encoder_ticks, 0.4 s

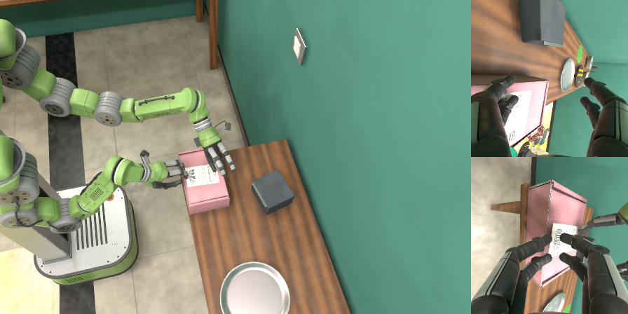R joints -4 -20 37 122 46 -120 36, 504 -148 886, 67 13 -73, 72 13 68, 11, tips 18 -3 146, 18 24 147, -18 24 147, -18 -4 145. L joints -19 28 35 51 70 -94 156, 657 -168 924, 25 -78 -58, 12 -57 81, 110, tips 18 63 147, 18 -63 146, -18 -62 147, -18 63 147. Torso joints 582. Base. Camera 495 -744 2104, 16 45 -88, 97 -24 5
2004,1824,2472,3440,2567,686,2463,11,18,-3,146,18,24,147,-18,24,147,-18,-4,145,1837,2368,2451,2628,2844,984,3823,110,18,63,147,18,-63,146,-18,-62,147,-18,63,147,582,0,0,2048

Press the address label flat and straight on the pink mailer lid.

2115,1726,2377,3558,2635,838,2235,41,18,-28,147,18,28,147,-18,27,147,-18,-28,146,1821,2319,2472,2681,2834,979,3771,110,18,63,147,18,-63,146,-18,-84,140,-18,63,147,581,0,0,2048
